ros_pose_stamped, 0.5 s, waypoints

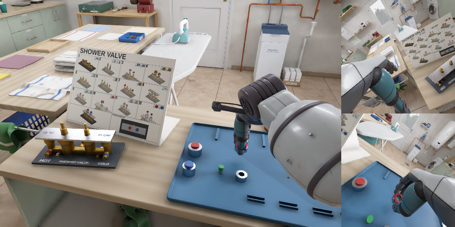R 813 -411 68, 0 0 -100, 100 -4 0, 27, tips 21 34 153, 34 80 155, 9 82 154. L 673 348 315, 0 0 -100, -100 0 0, 119, tips 21 14 152, 30 -130 154, 6 -130 154. Camera 165 -341 547, 84 19 -51, 22 -98 -1
right_pose: {position: {x: 0.8128, y: -0.4115, z: 0.0680}, orientation: {x: 0.723, y: 0.691, z: 0.001, w: 0.000}}
right_gripper: {position: 0.0268}
right_thumb: {thumb_x: 0.0210, thumb_y: 0.0341, thumb_z: 0.1530}
right_index: {index_x: 0.0339, index_y: 0.0801, index_z: 0.1549}
right_middle: {middle_x: 0.0086, middle_y: 0.0825, middle_z: 0.1539}
left_pose: {position: {x: 0.6730, y: 0.3484, z: 0.3147}, orientation: {x: -0.707, y: 0.707, z: -0.001, w: 0.000}}
left_gripper: {position: 0.1190}
left_thumb: {thumb_x: 0.0215, thumb_y: 0.0137, thumb_z: 0.1519}
left_index: {index_x: 0.0299, index_y: -0.1296, index_z: 0.1536}
left_middle: {middle_x: 0.0058, middle_y: -0.1301, middle_z: 0.1545}

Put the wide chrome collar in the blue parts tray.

right_pose: {position: {x: 0.8146, y: -0.4203, z: 0.0230}, orientation: {x: 0.723, y: 0.691, z: 0.002, w: 0.002}}
right_gripper: {position: 0.0123}
right_thumb: {thumb_x: 0.0241, thumb_y: 0.0563, thumb_z: 0.1466}
right_index: {index_x: 0.0320, index_y: 0.0680, index_z: 0.1514}
right_middle: {middle_x: 0.0081, middle_y: 0.0733, middle_z: 0.1507}
left_pose: {position: {x: 0.6734, y: 0.3486, z: 0.3144}, orientation: {x: -0.707, y: 0.707, z: 0.000, w: 0.000}}
